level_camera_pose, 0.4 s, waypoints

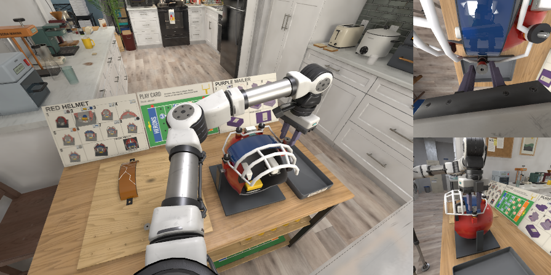R 289 429 452, 0 100 0, -51 0 86, 31. Base. Head -25 43. Camera 703, 0 68 73, 100 0 0
R572607363500600500449500586031 B500500500 E500500

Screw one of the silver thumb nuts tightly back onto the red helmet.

R572607363500600500400500509031 B501500500 E499500
